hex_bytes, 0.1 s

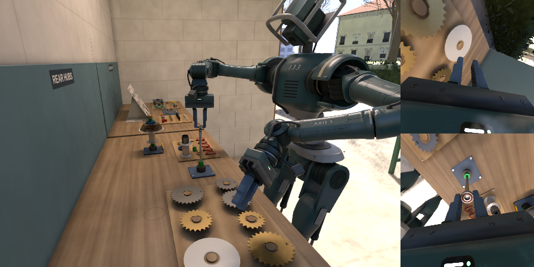R -5 248 910, 0 100 0, -100 0 7, 24. L 87 323 479, -55 64 -53, -47 -77 -44, 18. Base. Camera 453, -1 30 95, 100 2 0

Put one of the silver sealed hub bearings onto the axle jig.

7FA80482B800800800FED800800800800800800D50800800800
